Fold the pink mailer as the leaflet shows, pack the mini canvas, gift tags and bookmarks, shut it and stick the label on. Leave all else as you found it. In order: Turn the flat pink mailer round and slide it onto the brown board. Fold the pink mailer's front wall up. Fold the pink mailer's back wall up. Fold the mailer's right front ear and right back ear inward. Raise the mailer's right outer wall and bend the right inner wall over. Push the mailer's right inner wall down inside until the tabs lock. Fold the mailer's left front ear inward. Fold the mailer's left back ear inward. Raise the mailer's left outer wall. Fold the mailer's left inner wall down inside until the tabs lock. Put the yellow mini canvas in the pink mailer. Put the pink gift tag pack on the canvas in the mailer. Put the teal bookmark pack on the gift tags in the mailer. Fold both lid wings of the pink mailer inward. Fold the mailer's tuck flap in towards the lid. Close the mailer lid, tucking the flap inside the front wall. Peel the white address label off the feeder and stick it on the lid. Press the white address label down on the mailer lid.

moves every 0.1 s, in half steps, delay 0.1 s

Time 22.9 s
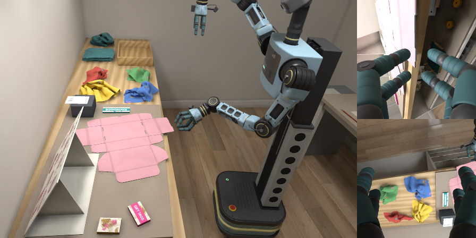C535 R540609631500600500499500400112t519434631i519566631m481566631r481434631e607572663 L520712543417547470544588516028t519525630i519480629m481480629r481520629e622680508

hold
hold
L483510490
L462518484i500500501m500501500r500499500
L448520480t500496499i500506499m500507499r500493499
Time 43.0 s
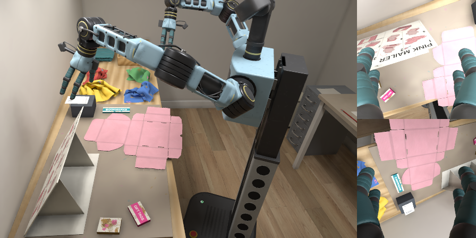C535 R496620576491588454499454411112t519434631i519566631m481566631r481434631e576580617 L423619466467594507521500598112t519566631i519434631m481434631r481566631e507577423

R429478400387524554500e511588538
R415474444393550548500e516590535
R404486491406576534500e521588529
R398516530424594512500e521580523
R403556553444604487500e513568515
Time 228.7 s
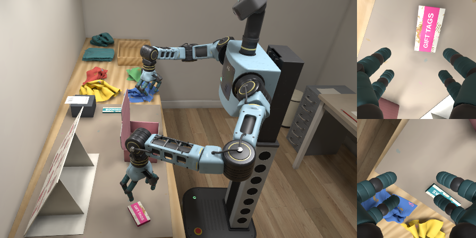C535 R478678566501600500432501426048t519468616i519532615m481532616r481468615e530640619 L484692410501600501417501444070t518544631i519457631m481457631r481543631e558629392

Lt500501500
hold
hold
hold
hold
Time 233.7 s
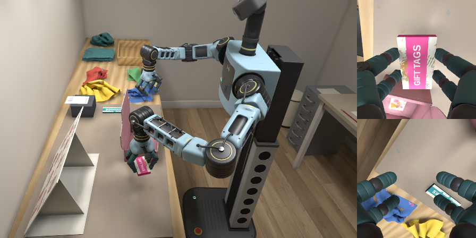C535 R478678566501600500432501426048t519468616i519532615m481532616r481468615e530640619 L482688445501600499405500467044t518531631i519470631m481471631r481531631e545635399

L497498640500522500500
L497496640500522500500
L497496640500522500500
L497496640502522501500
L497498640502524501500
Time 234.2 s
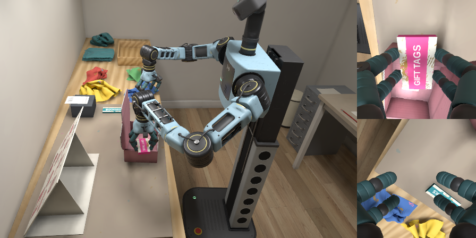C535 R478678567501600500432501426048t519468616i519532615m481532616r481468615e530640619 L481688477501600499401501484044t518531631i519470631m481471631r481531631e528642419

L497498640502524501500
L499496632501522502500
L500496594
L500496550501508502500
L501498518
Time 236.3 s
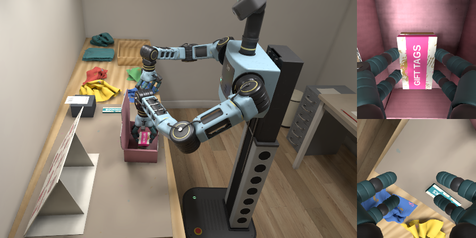C535 R478678567501600500432501426048t519468616i519532615m481532616r481468615e530640619 L479705501501600499400501498044t518531631i519470631m481471631r481531631e522649438

Lt500501500i500499500m500499500r500501500
Lt500503500i500497500m500497500r500503500
Lt500505500i500495500m500495500r500505500
L501500498500498500500t500509500i500490500m500490500r500509500
Lt500507500i500492500r500507500
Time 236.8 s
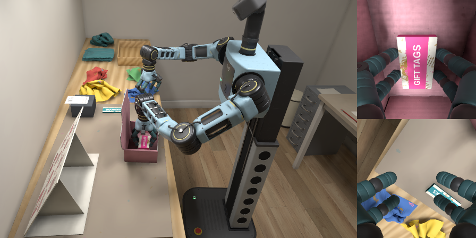C535 R478678567501600500432501426048t519468616i519532615m481532616r481468615e530640619 L479708501500600499400500498050t518534631i519467631m481468631r481534631e522650438

Lt500504500m500494500r500504500
Li500498500
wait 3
Rt500498502i500502502m500502502r500498502
Rt500490509i500510509m500509509r500490509
Rt500478514i500522514m500521514r500478514
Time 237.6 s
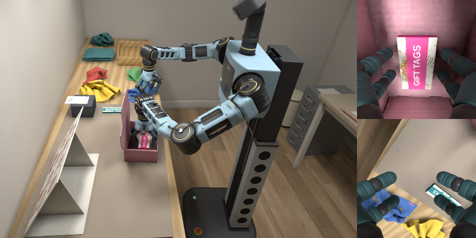C535 R478678567501600500432501426050t519467617i519533616m481533617r481467616e530640619 L479708501501600499400501497064t518540631i519460631m481460631r481540631e522650438

Rt500472512i500529513m500529513r500471513
Rt500477507i500525508m500526508r500475508
Ri500516503r500484503
Rt500494500
hold
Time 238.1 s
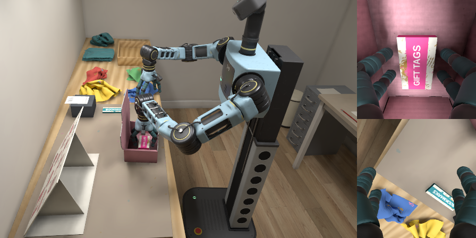C535 R478678567501600500432501426112t519435631i519566631m481566631r481434631e530640619 L479708501501600499400501497064t518540631i519460631m481460631r481540631e522650438

hold
R485508519501486502500t500503501i500495502m500496502r500505502 L502454499
R468516541501472502500t500511503i500483504m500483504r500517504 L503410495
R456522557500462500500t500505500i500495500m500495500r500505500 L505382480502502499500e483456472
R453526562500458500500t500508499i500493498m500493498r500507498 L506380457t500499500i500501500m500501500r500499500
R452526562500458500500t500503500i500496500m500497500r500504500 L509398424504502499500t500495500i500507500m500507500r500493500
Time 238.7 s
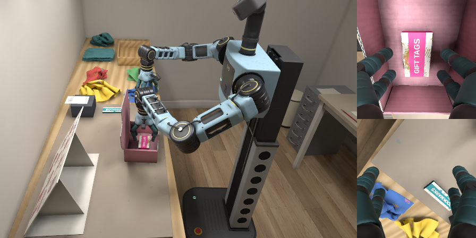C535 R472681573501600500444500417099t519441632i519557633m481557633r481443633e531639620 L479695499500600500400500497064t518540631i519460631m481460631r481540631e521644434

R452526562501456502500t500514502i500479502m500479502r500521502 L511418397504502499500t500499500i500501500m500501500r500499500
R452524562501456502500t500503499i500498499m500498499r500502499 L514432377504502499500t500495500i500507500m500508500r500492500
R452526562501456502500t500506499i500496498m500496498r500504498 L514438371504504499500t500499500i500501500m500501500r500499500
R450526565501456502500t500498499i500505498m500506498r500495498 L516440370504504499500t500496500i500506500m500506500r500494500
R450526565501456502500t500508500i500488500m500488500r500513500 L516442370504504499500t500499500i500501500m500499500r500500501
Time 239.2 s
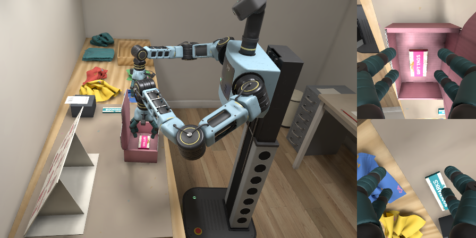C535 R463686585501600500469500405083t519450632i519548633m481549633r481452633e530638620 L481680480500600503400500499055t518536631i519465631m481465631r481535631e526639419

R450526565501456502500t500503499i500498499m500499499r500502499 L514442371504504499500m500499500r500500501
R453524560501458502500t500502499i500498499m500494499r500502499 L512442369i500501500m500501500r500499500
R467516543501470502500t500503500i500499499m500500499r500500499 L500442371504502499500t500496500i500506499m500507499r500493499
R484508523t500503500m500497499 L483446378506504498500t500495500i500504500m500505500r500495499
Rt500512500i500483499m500485499r500517499 L445458406506504498500t500499500i500501500m500501500r500499500
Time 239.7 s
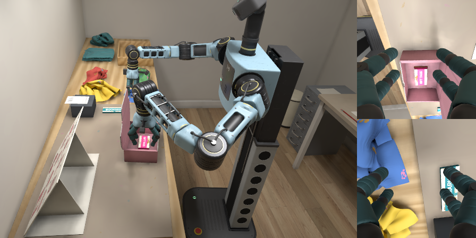C535 R453692597501600499498499400075t519454631i519545631m481544632r481455631e527637617 L483668454500600506400500501051t518534631i519467631m481467631r481533631e539632402

R501500502502498501500t500502500i500499500m500499500r500501500 L410472435504504499500t500496499i500507499m500506499r500494499
Rt500499500r500499500 L381486464504504499500t500500501i500501500m500500501r500499500
Rm500506500 L367494481t500496500i500506499m500506499r500494499
L364498490502502501500t500496501i500501501m500501501r500499501
L372498498502502501500t500497499i500505499m500505499r500495499
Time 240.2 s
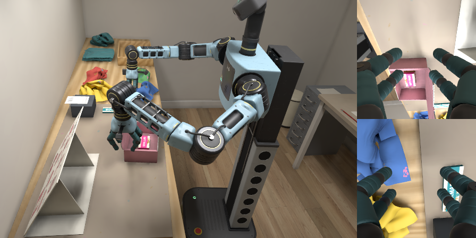C535 R452692598500600500501500400067t519458631i519541631m481541631r481459631e526637617 L465662440502599510400502504041t518530631i519473631m481472631r481527631e532628407

L422500519505504503500t500496500i500502501m500503501r500498501
L481500541505504503500t500497499i500504499m500504499r500496499
L544500558505504503500t500494499i500508498m500508498r500492498e516516483
L588498566505504503500t500496500i500503500m500503500r500497500
L613500567504504501500t500501501i500499501m500499501r500501501
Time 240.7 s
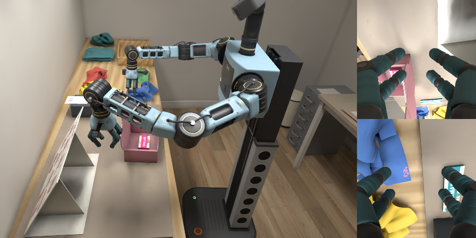C535 R452692598500600500501500400069t519457631i519542631m481542631r481458631e526637617 L453662446502599514400501507027t518523630i519480630m481479630r481521630e525627415

L617500564504504499500t500497500i500504500m500505500r500496500
L587502548t500499501i500499501m500500501r500500501
L550500527503502497500t500496499i500505499m500505499r500495499
Lt500500501i500498501m500498501r500502501
hold
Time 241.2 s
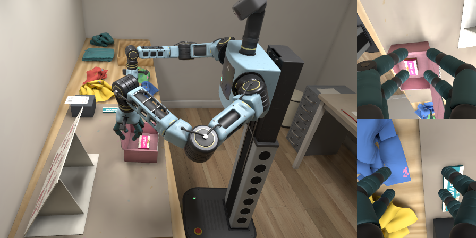C535 R452692598500600500501500400069t519457631i519542631m481542631r481458631e526637617 L470662456502599516400500509024t518521631i519481631m481481631r481519631e531631409

hold
hold
Lm500499500
hold
R502496499
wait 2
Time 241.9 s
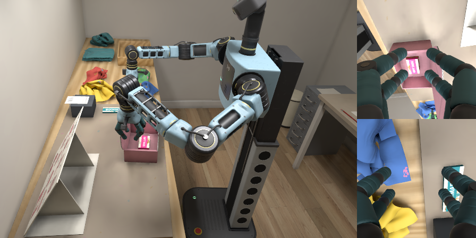C535 R452692598500600500501500400069t519457631i519542631m481542631r481458631e526637617 L471662456503599517400501509026t518521632i519479631m481479631r481521631e531631409

hold
hold
B503502505
B511507519
B520513534
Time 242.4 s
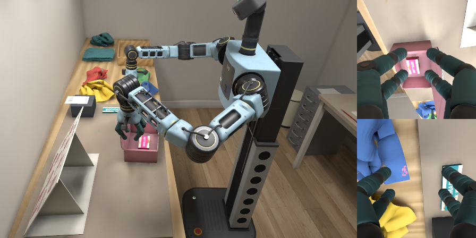C535 R450692597500600500502500400069t519457631i519542631m481542631r481458631e525637616 L471662455503599516400501508026t518521632i519479631m481479631r481521631e531631408

B524516541
B521514535
B512508519
R513494509499500502500 L513492509
hold
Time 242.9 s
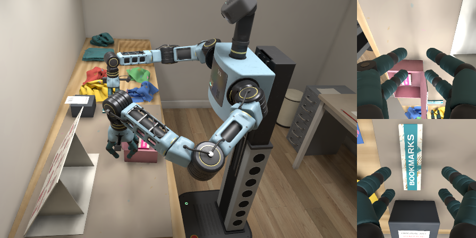C535 R431692571501600501514501401069t519457631i519542631m481542631r481458631e504637600 L467663432501598518400502497026t518521632i519479631m481479631r481521631e535631394

hold
hold
hold
hold
hold
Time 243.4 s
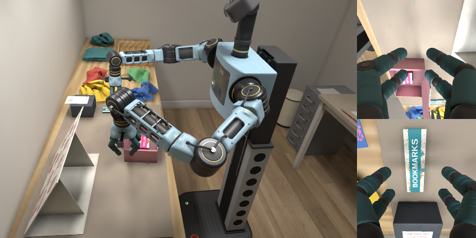C535 R433692573500600500513500401069t519457631i519542631m481542631r481458631e505637601 L468662434501599517400502497026t518521632i519479631m481479631r481521631e535631395

hold
hold
R500500500
R499500498
hold
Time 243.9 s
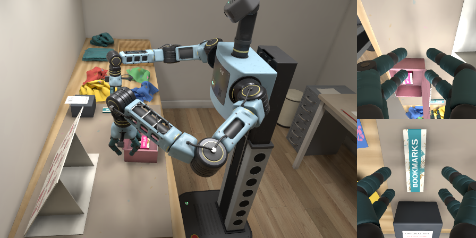C535 R433692573500600500513500401069t519457631i519542631m481542631r481458631e505637601 L469662435501599517400502497026t518521632i519479631m481479631r481521631e535631394

R502500499
R501524504
R500554506500502500500
R498574507
R500580506t500503500i500497500m500497500r500503500
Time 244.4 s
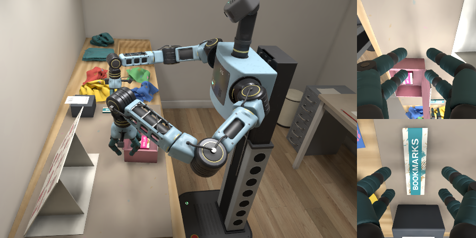C535 R433697574500600500513500401069t519457631i519542631m481542631r481458631e505638600 L469662435501599517400501497026t518521632i519479631m481479631r481521631e535631394

R501574504t500502500i500496500m500496500r500504500
R502570501i500498500m500498500r500502500
R502550499t500503500i500496500m500496500r500504500
Rt500502500i500499500m500499500r500501500
Rt500504500i500494500m500494500r500506500
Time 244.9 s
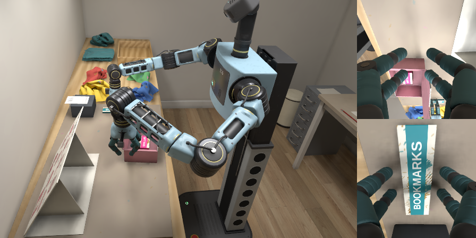C535 R432711574500600500512500401063t519460631i519539631m481539631r481461631e505643596 L469662435501599517400501497026t518521632i519479631m481479631r481521631e535631394

Ri500497500m500497500r500503500
Rt500505500i500495500m500495500r500505500
Rt500505500i500495500m500495500r500505500
Rt500505500i500495500m500495500r500505500
Rt500505500i500495500m500495500r500505500
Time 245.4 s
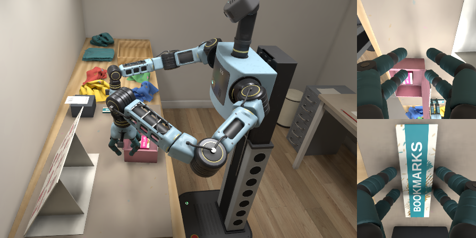C535 R432712574500600500513500401051t519466631i519533631m481533631r481467631e505643596 L469662435501599517400501497026t518521632i519479631m481479631r481521631e535631394

Rt500505500i500495500m500495500r500505500
Rt500506500i500495500m500495500r500506500
Rt500506500i500494500m500494500r500506500
Rt500502499i500496499m500496499r500504499
Rt500506498i500489497m500489497r500510497
Rt500510497i500483495m500483495r500516495
Rt500511497i500482495m500482495r500518495
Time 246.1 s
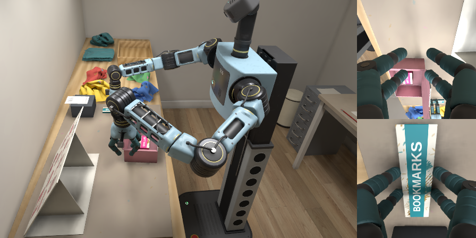C535 R432712574500600500513500401041t519472631i519528631m481528631r481472631e505643596 L469662435501599517400502497026t518521632i519479631m481479631r481521631e535631394

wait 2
R502452499
R504406499
R514374498500498500500
R534374496500492500500
R569404488500476500500
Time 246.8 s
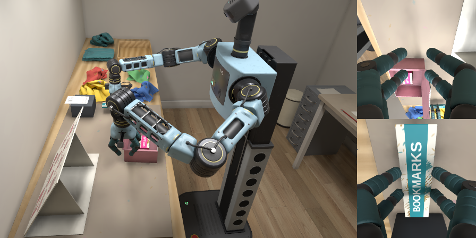C535 R433698574499600500513500401039t519473631i519528631m481528631r481473631e506638601 L469662435501599517400502497026t518521632i519479631m481479631r481521631e535631394

R605442482499460498500e552478570
R631474476499450498500e566480575
R643488475499446498500e571476573
R648496471499446496500
R647498467499444496500
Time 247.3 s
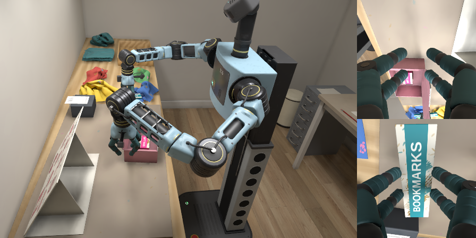C535 R452688571498600500537501407039t519473631i519528631m481528631r481473631e516635614 L469662435501599517400502497026t518521632i519479631m481479631r481521631e535631394

R638498453499442496500
R623498435499438496500
R589498405499438496500
R555498382499440498500
R523498364499442498500
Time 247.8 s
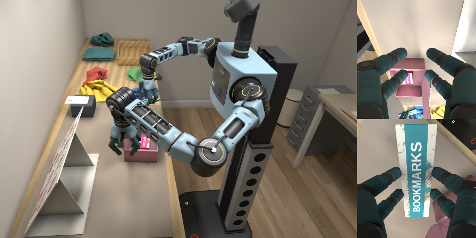C535 R479688558499600500575501433039t519473631i519528631m481528631r481473631e522634619 L469662435501599517400501497026t518521632i519479631m481479631r481521631e535631395

R508500356499444498500
R501498354500444500500
R501498354500446500500
R500498356500446500500
R500498356498446501500
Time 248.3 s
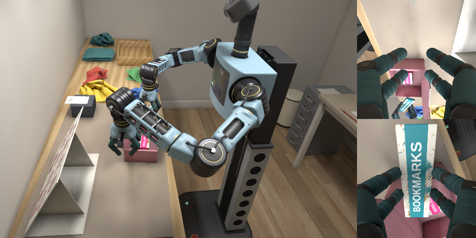C535 R480688531500600500593500464039t519473631i519528631m481528631r481473631e509643601 L469662435501599517400502497026t518521632i519479631m481479631r481521631e535631394

R498498357498446501500
R500498365498450501500
R500498402499464502500
hold
hold
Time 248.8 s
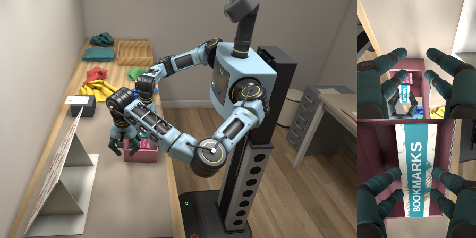C535 R480688502500600501600500501039t519473631i519528631m481528631r481473631e498645574 L469662434501599517400502497026t518521632i519479631m481479631r481521631e535631394

R501498498498498501500
R501500502
hold
hold
R498534501
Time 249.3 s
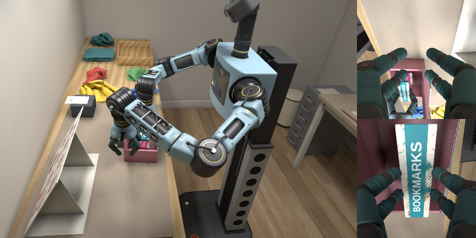C535 R480688501500600500600500503039t519473631i519528631m481528631r481473631e498645574 L469662434501599517400502497026t518521632i519479631m481479631r481521631e535631394

R496564499
R496578499
R496570499498498501500
R498558501
R502544499t500507499i500487497m500487497r500513497
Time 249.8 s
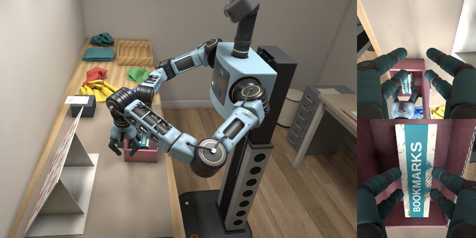C535 R479700500500600500600500503039t519473631i519528631m481528631r481473631e500649574 L469662434501599517400501497026t518521632i519479631m481479631r481521631e535631394

R502528501t500503499i500496499m500496499r500504499
Rt500499500i500501500m500501500r500499500
R502504501t500497500i500503500m500503500r500497500
Rt500495500i500505500m500505500r500495500
Rt500491500i500509500m500509500r500490500
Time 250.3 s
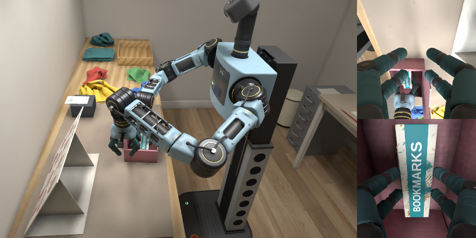C535 R479705500500600500600500504043t519471631i519530631m481530631r481471631e501650574 L469662434501599517400501497026t518521632i519479631m481479631r481521631e535631394

Ri500507500r500492500
Rt500495500m500505500r500495500
hold
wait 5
R501500504
hold
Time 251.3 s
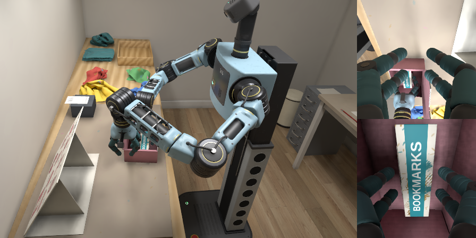C535 R479705500500600500600500504059t519462631i519537631m481538631r481463631e501650574 L469662434501599517400501497026t518521632i519479631m481479631r481521631e535631394

hold
hold
R502454506
R502410514t500501500i500499500m500499500r500501500
R501386539498500501500t500505500i500493500m500493500r500507500
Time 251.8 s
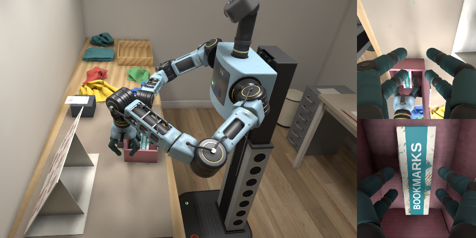C535 R479699501500600500600500504059t519462631i519537631m481538631r481463631e500649575 L469662434501599517400502497026t518521632i519479631m481479631r481521631e535631394

R501390568494500500500i500495500m500495500r500505500
R500408598489500499500t500503500
R499422617487500498500t500507500i500490499m500490499r500510499
R497432626487500498500t500501500i500498500m500498500r500503500
R498436630487500498500t500505500i500492499m500492499r500508499
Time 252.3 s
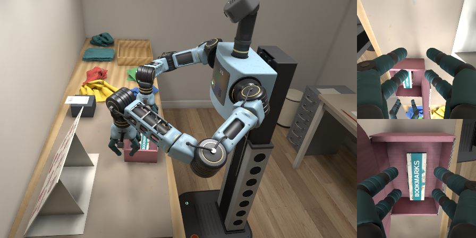C535 R478680519500600492600500504043t519470631i519528631m481529631r481472631e503642594 L469662434501599517400502497026t518521632i519479631m481479631r481521631e535631394

R496436630487500498500t500501500i500499500m500499500r500501500
R490436628487500498500t500505499i500493499m500493499r500506499
R476436624489500499500t500504500i500497500m500497500r500503500
R460436618t500504501i500496501m500496501r500504501e550444565
R440436609t500504501i500497501m500497501r500503501
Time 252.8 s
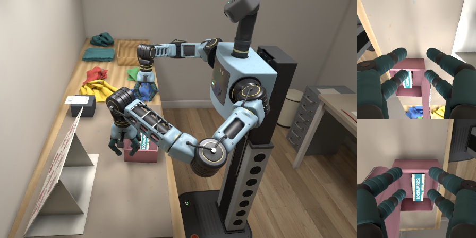C535 R474667545501599483600500503034t519474631i519524630m481524631r481476631e516631615 L469662435501599517400501497026t518521632i519479631m481479631r481521631e535631394

R433440597t500504501m500497501
R449458567500500500500t500503499i500496499m500496499r500504499
R471476536t500507498i500490497m500490497r500510497
Rt500502500i500499500m500499500r500501500
hold
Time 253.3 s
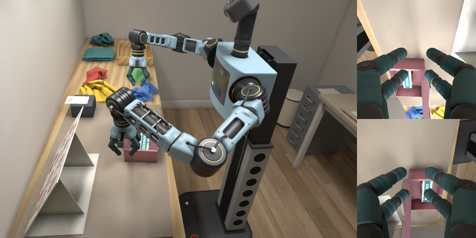C535 R464659558501598482600499504020t519481630i519517630m481517630r481483630e518626617 L469662435501599517400502497026t518521632i519479631m481479631r481521631e535631394

Rt500498501
Rm500503501
hold
Ri500501500m500501500r500499500
R504500499
R503500497
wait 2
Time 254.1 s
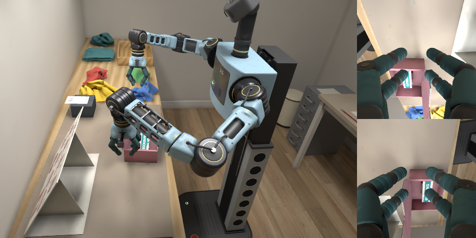C535 R464659557501598483600500503025t519479631i519521631m481521631r481479631e517627617 L469662435501599517400501497026t518521632i519479631m481479631r481521631e535631394

hold
hold
R502490501e498492499 L502490499e499492502
R502478501e498478499 L502478499e499480502
R502470501e498470499 L502470499e499470502
R502474499e498474499 L504474501e498474501
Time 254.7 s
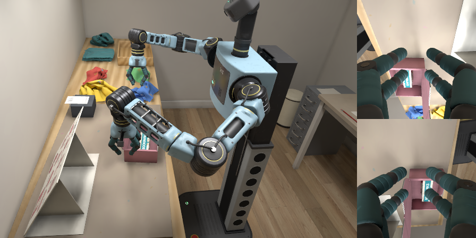C535 R464658557501598483600500503026t519479631i519521631m481521631r481479631e517625617 L469661435501599517400501497026t518521632i519479631m481479631r481521631e535630394

hold
hold
R502496499
hold
L502498499
hold
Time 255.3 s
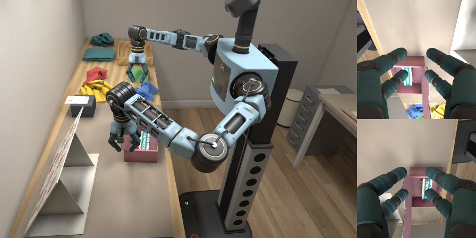C535 R464655557501598483600500503026t519479631i519521631m481521631r481479631e517622617 L469658435501599517400502497026t518521632i519479631m481479631r481521631e535626394

B499500499
B494503489
B486507473
B480510460
B479510461
B486507474
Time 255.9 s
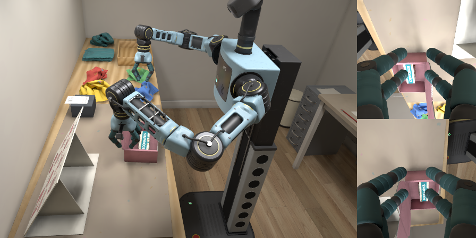C535 R473655564500598483600499496026t519479631i519521631m481521631r481479631e531622620 L469658441502599517400502504026t518521632i519479631m481479631r481521631e532626396

hold
hold
hold
hold
hold
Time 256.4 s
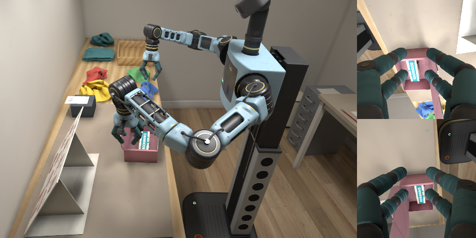C535 R479655568500598483600499492026t519479631i519521631m481521631r481479631e539622621 L469658445504599517400502509026t518521632i519479631m481479631r481521631e531626398

hold
hold
hold
hold
hold
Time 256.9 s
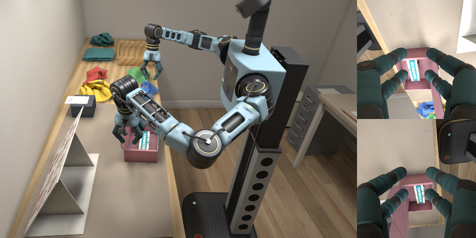C535 R480655568499598483600500492026t519479631i519521631m481521631r481479631e540622621 L470658445503599517400501509026t518521632i519479631m481479631r481521631e531626398

hold
B500500499
B500505490
B501514475
B502521462
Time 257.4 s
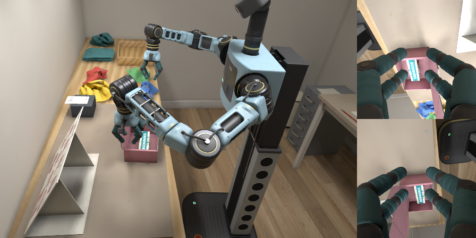C535 R481655569499598483600500491026t519479631i519521631m481521631r481479631e541622621 L470657446503599516401501510026t518521632i519479631m481479631r481521631e530626398

B502522461
B501516471
B500507488
hold
hold
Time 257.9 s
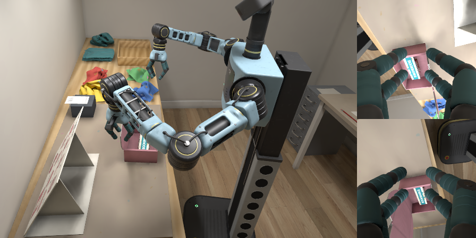C535 R488654570497599483598500480026t519479631i519521631m481521631r481479631e553622617 L463658450505599516402502521026t518521632i519479631m481479631r481521631e518626396

hold
hold
hold
R470500469500490500500 L495494506502480499500
R437500448500482500500 L488490522501462498500
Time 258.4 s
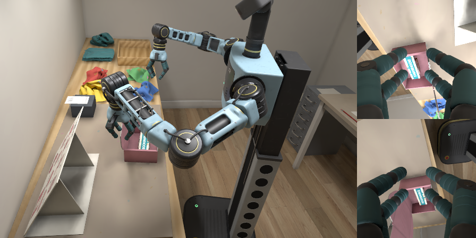C535 R488655571497598483598500480026t519479631i519521631m481521631r481479631e553622618 L464658451505599516402502521026t518521632i519479631m481479631r481521631e518626397

R412502428499474498500 L481494541501460498500
R402502420501472498500 L477504557501468498500
R401502417502470499500 L480512566
R404502415500472500500 L483516570
R413504411501476502500 L492512550
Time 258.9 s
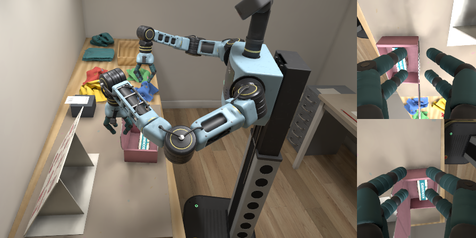C535 R469655557503598483600497499026t519479631i519521631m481521631r481479631e530625600 L459658461503598518400503498026t518521632i519479631m481479631r481521631e513627405

R427510409501480502500 L498506528
R447516403
R464520406
R480516431
L502498501
